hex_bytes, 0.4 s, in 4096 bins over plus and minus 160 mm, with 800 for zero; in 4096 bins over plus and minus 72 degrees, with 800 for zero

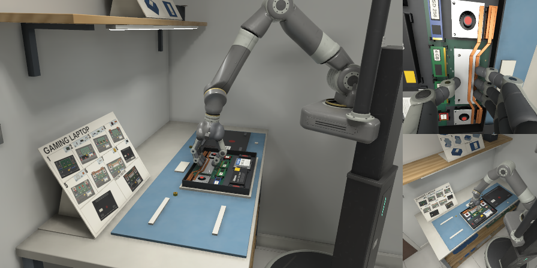R 35 535 1249, -9 100 2, -97 -9 23, 30, tips 0 -33 176, 30 20 179, 0 20 179, -30 20 179. Base. Camera 593, 1 32 95, 100 -2 0

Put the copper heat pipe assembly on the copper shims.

800800800800800800A8C8005E786680090B8338008F58308008FA831800800800
